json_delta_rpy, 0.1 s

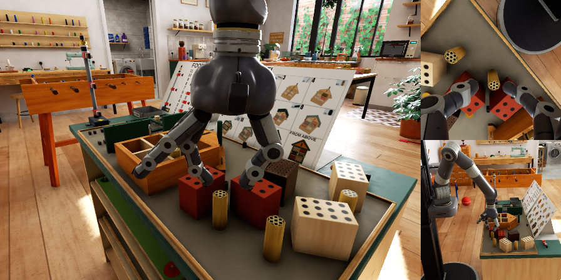R 424 -133 131, -3 3 -100, -62 78 4, 39, tips 0 -32 176, 30 125 157, 0 30 178, -30 125 157. Camera 186 -328 309, 67 65 -36, 69 -72 0

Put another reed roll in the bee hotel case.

{"arm": {"position": {"x": 3.1, "y": 6.1, "z": -0.6}, "rotation": {"roll": 0.0, "pitch": 0.0, "yaw": 3.1}}}
